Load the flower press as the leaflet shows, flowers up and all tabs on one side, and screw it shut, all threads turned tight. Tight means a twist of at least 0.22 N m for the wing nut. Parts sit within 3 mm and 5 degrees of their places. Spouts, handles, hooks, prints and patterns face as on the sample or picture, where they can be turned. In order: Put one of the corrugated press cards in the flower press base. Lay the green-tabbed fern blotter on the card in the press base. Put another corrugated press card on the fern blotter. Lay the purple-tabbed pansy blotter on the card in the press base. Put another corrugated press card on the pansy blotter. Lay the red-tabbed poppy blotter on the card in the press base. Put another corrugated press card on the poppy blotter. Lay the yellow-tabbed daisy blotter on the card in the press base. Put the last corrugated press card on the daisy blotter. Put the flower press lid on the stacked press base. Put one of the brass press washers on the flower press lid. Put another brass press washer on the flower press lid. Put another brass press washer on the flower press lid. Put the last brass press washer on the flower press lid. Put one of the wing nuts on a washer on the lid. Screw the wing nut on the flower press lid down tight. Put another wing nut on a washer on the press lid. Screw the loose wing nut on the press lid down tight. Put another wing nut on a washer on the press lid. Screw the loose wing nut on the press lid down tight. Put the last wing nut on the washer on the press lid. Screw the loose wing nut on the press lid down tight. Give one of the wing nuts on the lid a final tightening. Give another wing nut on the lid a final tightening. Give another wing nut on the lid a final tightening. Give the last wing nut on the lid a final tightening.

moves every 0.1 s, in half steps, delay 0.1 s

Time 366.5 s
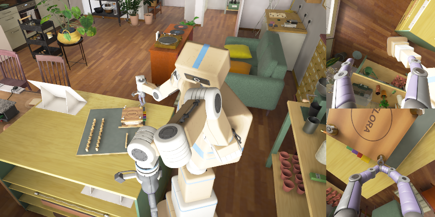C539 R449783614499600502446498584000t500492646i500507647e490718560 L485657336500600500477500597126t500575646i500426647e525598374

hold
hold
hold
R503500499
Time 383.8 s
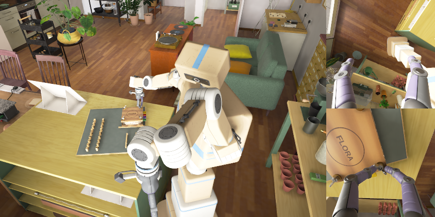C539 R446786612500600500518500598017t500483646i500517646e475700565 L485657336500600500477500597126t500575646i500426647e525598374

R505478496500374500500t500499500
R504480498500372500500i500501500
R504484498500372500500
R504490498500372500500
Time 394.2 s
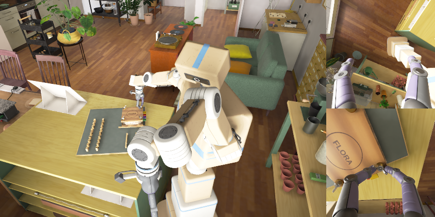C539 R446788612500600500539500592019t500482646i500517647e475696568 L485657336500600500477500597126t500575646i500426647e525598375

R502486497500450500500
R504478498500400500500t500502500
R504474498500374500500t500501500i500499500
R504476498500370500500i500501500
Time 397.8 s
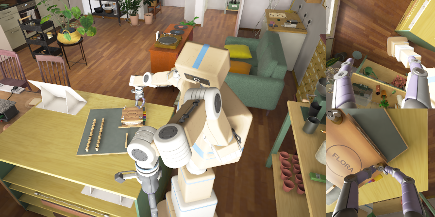C539 R446788612500600500569500572019t500482646i500518647e475696568 L485657336500600500477500597126t500575646i500426647e525598374

R503496499500562500500
R503496499502528501500i500498499
hold
R504496498
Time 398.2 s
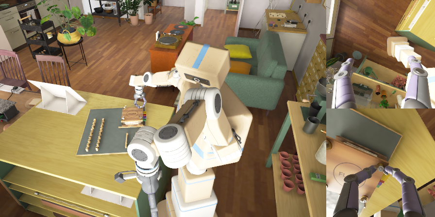C539 R446788612500600500591500542019t500482646i500518647e475696568 L485657336500600500477500597126t500575646i500426647e525598374

hold
hold
R503486499500450500500
R503478499500400500500
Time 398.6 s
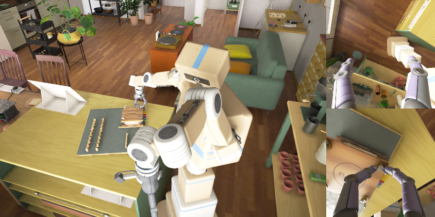C539 R446788612500600500590500544019t500482646i500517647e475697568 L485657336500600500477500597126t500575646i500426647e525598374

R504474498500374500500i500499500
R505478496500372500500t500499500i500501500
R505480496500372500500
R505486496500374500500e511530485
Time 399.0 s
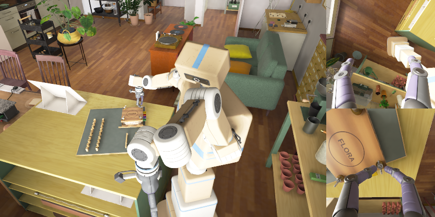C539 R446784612499600500524500597017t500483646i500516646e474700565 L485657336500600500477500597126t500575646i500426647e525598374

R504490498500374500500e517534487
R504494498500374500500
R503496499500374500500
R503498499500374500500
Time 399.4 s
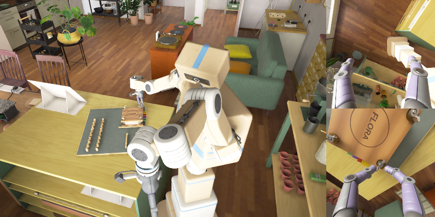C539 R446782612500600500440500580019t500482646i500517646e477706562 L485657336500600500477500597126t500575646i500426647e525598374

R504498498500372500500
R504496498499374502500
R504496498499374502500
R503498499499376502500
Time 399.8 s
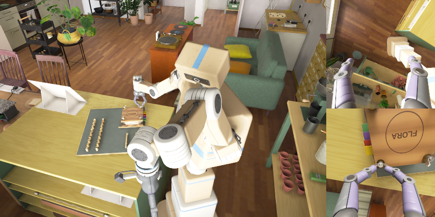C539 R446782612500600500400500501019t500482646i500517646e484713561 L485657336500600500477500597126t500575646i500426647e525598374

R503510499500376500500
R503520499500382500500
R502520497501432503500
R503512499501484503500
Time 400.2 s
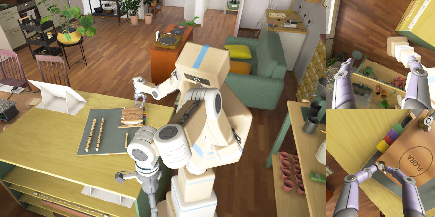C539 R446786612501600500432501427019t500482646i500517646e489716561 L485657336500600500477500597126t500575646i500426647e525598374

R503506499
hold
hold
hold
R504496498500518500500t500505500i500496500
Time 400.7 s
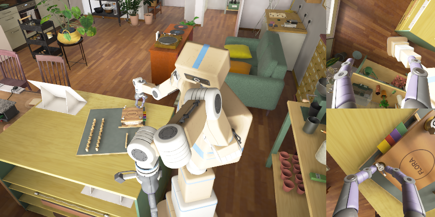C539 R446787612500600500432500427019t500482646i500517646e489716561 L485657336500600500477500597126t500575646i500426647e525598374

R504496498500538500500
R502496497500550500500t500505500
R501496498500558500500t500505500i500501500
R503496499500574500500t500504498i500495498e478484499
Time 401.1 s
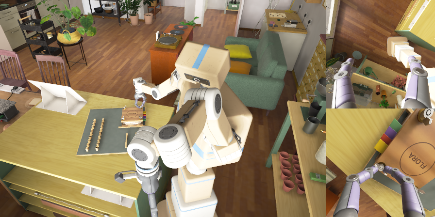C539 R446787612500600500418500443013t500486646i500515647e488716561 L485657336500600500477500597126t500575646i500426647e525598374

R503496499502590501500t500509496i500488495
R501496498503606499500t500512494i500480492
R501496498501614498500t500513494i500480491
R503496499500616500500i500482492
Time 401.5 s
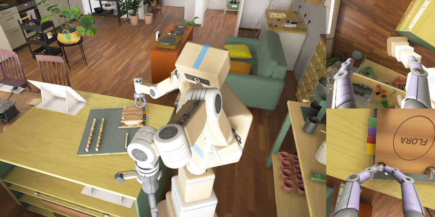C539 R446787612500600500400500500011t500487646i500514646e484713561 L485657336500600500477500597126t500575646i500426647e525598374

R503494499500616500500e467460509
R503494499501614498500
R503496499501606498500
R503494499503588499500
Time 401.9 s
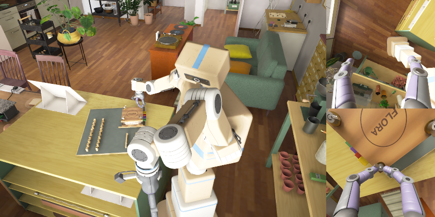C539 R446787612501600500431501572010t500487646i500514646e478706563 L485657336500600500477500597126t500575646i500426647e525598374

R503496499502564501500
R503498499500542500500
R503500499500528500500
R503502499500516500500
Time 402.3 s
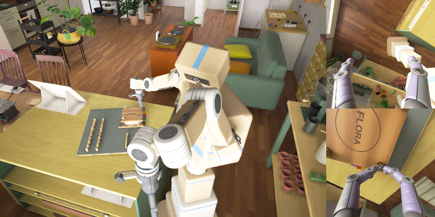C539 R446787612501600500472500596011t500487646i500514646e476702564 L485657336500600500477500597126t500575646i500426647e525598374

R503500499500510500500
R503500499500508500500
R503500499500508500500
R503500499500508500500
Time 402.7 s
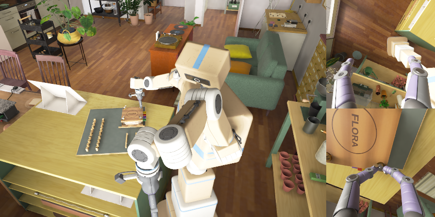C539 R446787612501600500480500598011t500486646i500514646e476701565 L485657336500600500477500597126t500575646i500426647e525598374

R503500499500508500500
R503500499500508500500
R503500499502508501500
R503500499502508501500
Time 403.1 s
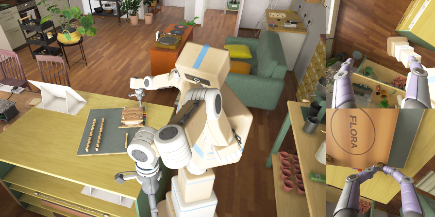C539 R446788612501600500484501599010t500487646i500513645e476701566 L485657336500600500477500597126t500575646i500426647e525598374

R503500499500508500500
R503500499500506500500
R503500499500506500500
R503500499500512500500i500484493
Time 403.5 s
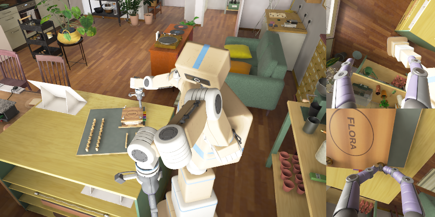C539 R446788612501600500489500599010t500487646i500513646e476701565 L485657336500600500477500597126t500575646i500426647e525598374

R503500499500516500500
R504500498500518500500
R504500498500520500500
R504500498500520500500
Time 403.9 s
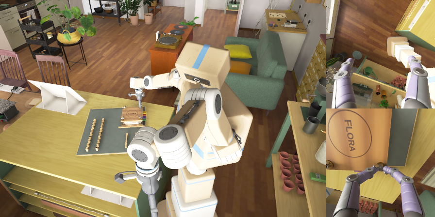C539 R446788612501600500497500600010t500487646i500514646e475700566 L485657336500600500477500597126t500575646i500426647e525598374

R504500498500518500500
R504500498500518500500
R503500499500520500500
R503500499500520500500
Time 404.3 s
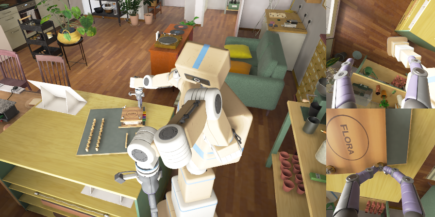C539 R446788612501600500510500600011t500487646i500514646e475699566 L485657336500600500477500597126t500575646i500426647e525598374

R504500498502518501500
R504500498502514501500
R504500498500510500500
R505500499500508500500
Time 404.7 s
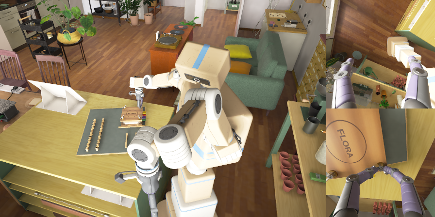C539 R446788612501600500521500598011t500487646i500514646e475699566 L485657336500600500477500597126t500575646i500426647e525598374

R505500499500508500500
R504500498500508500500
R504500498500508500500
R504500498500508500500
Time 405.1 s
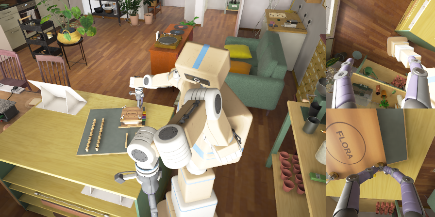C539 R446788612501600500525500597011t500487646i500514646e475699566 L485657336500600500477500597126t500575646i500426647e525598374

R504500498500508500500
hold
R504500498500508500500
R504500498500508500500
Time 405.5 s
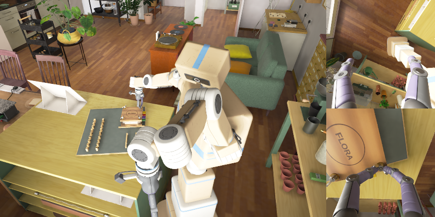C539 R446788612501600500528500596011t500487646i500514646e475699567 L485657336500600500477500597126t500575646i500426647e525598374

R504500498500508500500
R504500498500512500500
R504500498500518500500
R504500498500520500500
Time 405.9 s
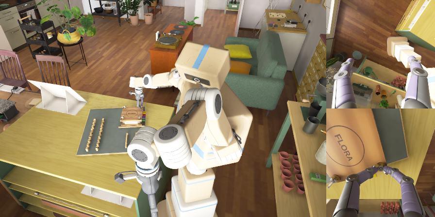C539 R446788612501600500533499594011t500487646i500514646e475699567 L485657336500600500477500597126t500575646i500426647e525598374

R503500499500518500500i500482493
R503500499500516500500
R504500500500512500500
R503498499500500500500
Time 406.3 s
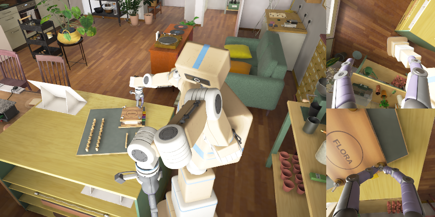C539 R446788612501600500543499590011t500487646i500515646e475698567 L486657336500600500477500597126t500575646i500426647e525598374

R503498499500496500500
hold
hold
hold
R503496499500500500500
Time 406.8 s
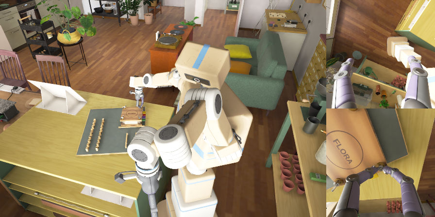C539 R446788612501600500542499591011t500487646i500514646e475698567 L485657336500600500477500597126t500575646i500426647e525598374

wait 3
Rt500512495i500483493
Rt500506498i500492497
Rt500499500i500501500
Rt500498500i500502500
Rt500497500i500503500
Ri500502500
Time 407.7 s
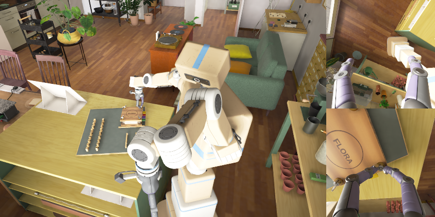C539 R446787612501600500541499591014t500485646i500515646e475698567 L485657336500600500477500597126t500575646i500426647e525598374

hold
R501482498500502500500i500501500
R502458497
R502444497t500501499
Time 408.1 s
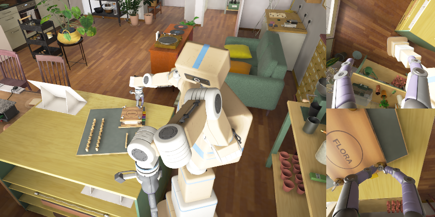C539 R446787612501600500542500591019t500482646i500518646e475697567 L485657336500600500477500597126t500575646i500426647e525598374

R502442497501500503500t500502499i500499500
R505460496t500499500
R504478498500500500500
hold
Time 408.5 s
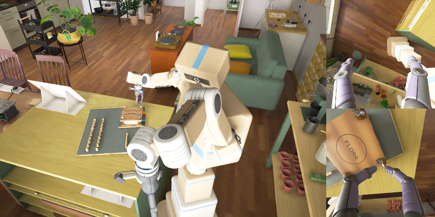C539 R445777612500600501543499590018t500483646i500518646e472696565 L485657336500600500477500597126t500575646i500426647e525598374

R504496498i500501500
hold
hold
hold
hold
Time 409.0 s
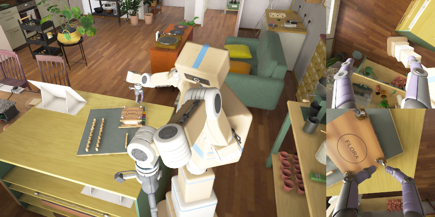C539 R445777612501600500543499591020t500482646i500518646e472696565 L485657336500600500477500597126t500575646i500426647e525598374

R505496499
hold
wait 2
B498498502
B494491509
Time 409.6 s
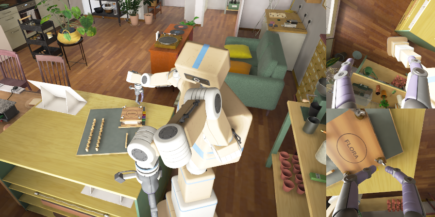C539 R446777612501600500542499591020t500482646i500518646e472696565 L485657336500600500477500597126t500575646i500426647e525598374

B488482518
B482474527
B477467534
B474461539
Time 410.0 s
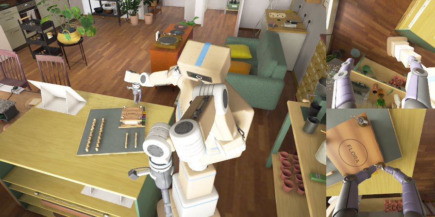C539 R440776615501600501537499593020t500482646i500518646e470696569 L496657341500600501472499596126t500575646i500426647e532598381

B473459541
B473458542
B474460540
B476464536
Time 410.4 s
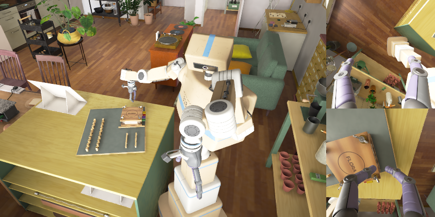C539 R429777622501600500526500597020t500482646i500518646e464696579 L517657357500600500460500592126t500575646i500426647e548598399

B480471529
B485478523
B492488513
hold
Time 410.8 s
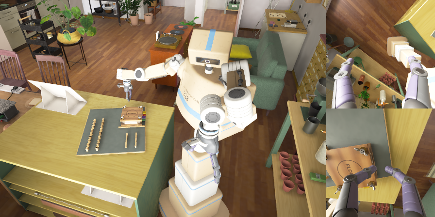C539 R421777625501600500518500598020t500482646i500518646e459696585 L530657368500600500453500588126t500575646i500426647e558598413

hold
hold
hold
hold
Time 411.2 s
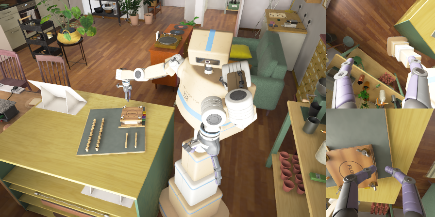C539 R421776624501600501518499598020t500482646i500518646e458696585 L530658366500600501453499588126t500575646i500426647e559598414

hold
hold
hold
hold
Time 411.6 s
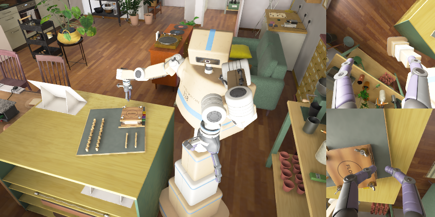C539 R421777625501600500518500598020t500482646i500518646e459696586 L530657368500600500453500588126t500575646i500426647e559598415

hold
R502496497500474500500
R500498493500444500500i500499500
R497500489500418500500
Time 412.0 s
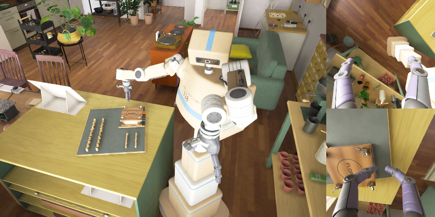C539 R421777624501600501507499600020t500482646i500518646e459696585 L530657368500600500453500588126t500575646i500426647e559598415

R494500487499402502500
R495502485499392502500
R495500485500392500500
R495502485500392500500
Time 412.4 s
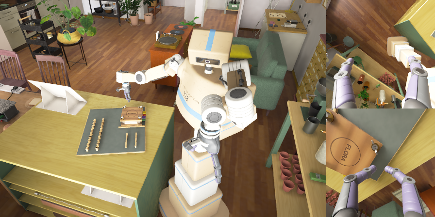C539 R419778622500600500441500580019t500482646i500517646e460700583 L530657367500600500453500588126t500575646i500426647e559598414

R494502487500394500500
R494502487499392502500
R495502485499390502500
R495502485500392500500
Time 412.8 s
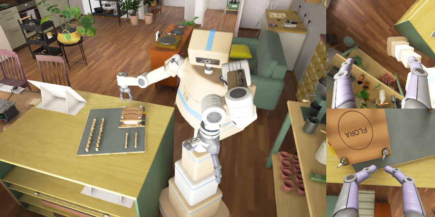C539 R417779619500600500401500517019t500482646i500517646e463705581 L530657368500600500453500588126t500575646i500426647e559598415

R494500487500392500500
R492500486499392502500
R494502487499394502500
R494502487500396500500
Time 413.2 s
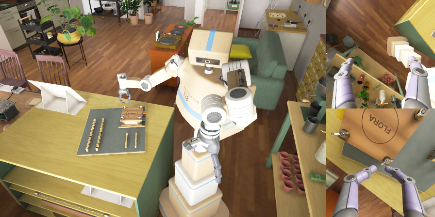C539 R415780616500600500418500443019t500482646i500517646e467711581 L530657367500600500453500588126t500575646i500426647e559598415

R494502487500394500500
R494500487499392502500
R495500488499400502500
R495500488499416502500
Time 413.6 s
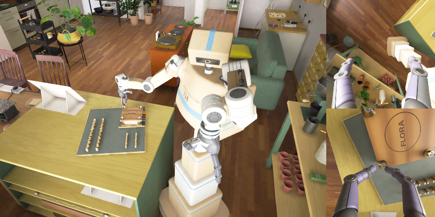C539 R413780614501600500480500402019t500482646i500517646e471714581 L530657367500600500453500588126t500575646i500426647e559598415

R498500492500438500500
R500498496500468500500
R501496498499488502500
hold
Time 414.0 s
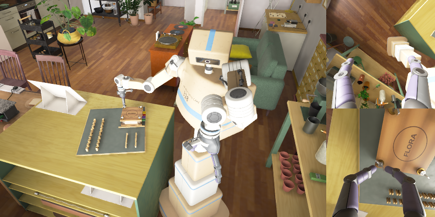C539 R412781612501600500517500402019t500482646i500517646e472715582 L530657367500600500453500588126t500575646i500426647e559598415

hold
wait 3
R502496501
hold
R503496499
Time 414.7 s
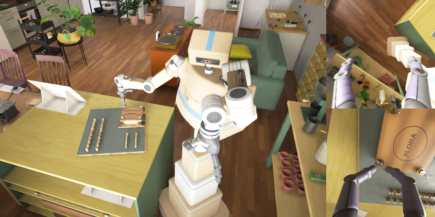C539 R412781612500600500517500402019t500482646i500517646e472715582 L530657367500600500453500588126t500575646i500426647e559598415

hold
hold
R503506499500490500500
R503516499502484501500
R503526499502486501500
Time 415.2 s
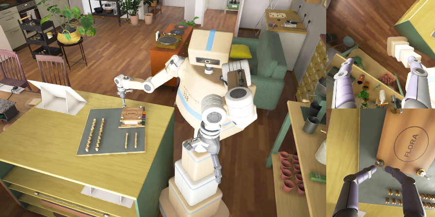C539 R412782612500600500521500402019t500482646i500517646e472715582 L530657367500600500453500588126t500575646i500426647e559598415

R504528498
R504516498
R504504498
hold
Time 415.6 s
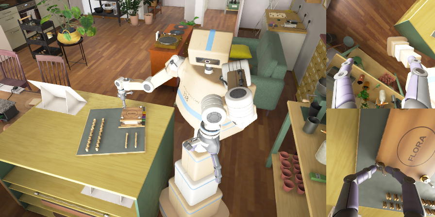C539 R412787612500600500526500403019t500482646i500517646e471714582 L530657368500600500453500588126t500575646i500426647e559598415

hold
R503496499500518500500t500505500i500496500
R503496499500536500500e484488491
R503496499500550500500t500505500i500496500
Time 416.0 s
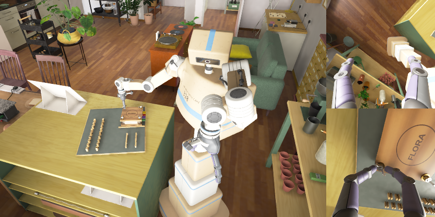C539 R412787612500600500518500402016t500484646i500516646e471714582 L530657367500600500453500588126t500575646i500426647e559598415

R504496498500558500500t500499500i500496500
R503496499500574500500t500502500i500499500
R504496498500590500500t500507497i500492497
R504496500502604501500t500513495i500486494
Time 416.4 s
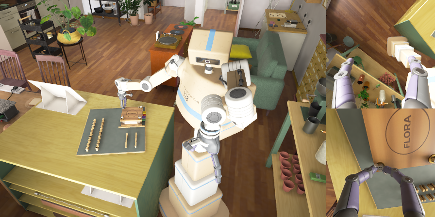C539 R412787612500600500472500404013t500485647i500514647e468712580 L530657367500600500453500588126t500575646i500426647e559598415

R503496499500612500500t500515493i500481491
R504496498500618500500t500513494
R504496498500618500500
R504496498500610500500
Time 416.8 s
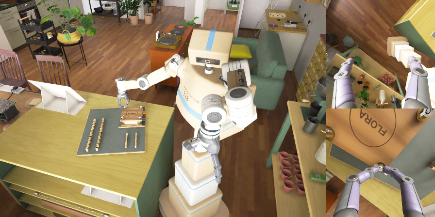C539 R412788612500600500411500453010t500487645i500513646e463707579 L530657368500600500453500588126t500575646i500426647e559598415

R504494498500602500500
R504494498500582500500
R504496498500564500500
R504498498500540500500
